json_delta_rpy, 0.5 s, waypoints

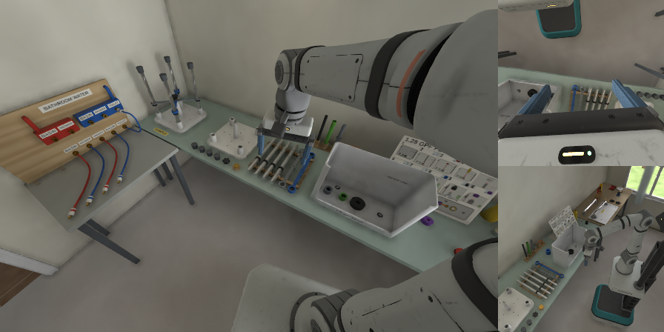R 378 210 486, 0 0 -100, 0 100 0, 110. Base. Head 19 48. Camera 1 179 844, 64 21 -74, 32 -95 0

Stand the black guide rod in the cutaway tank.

{"arm": {"position": {"x": -1.7, "y": -4.1, "z": 2.1}, "rotation": {"roll": 0.2, "pitch": -0.1, "yaw": 0.0}}, "base": {"forward": 39.6, "left": 1.3, "turn_left": 0.8}}
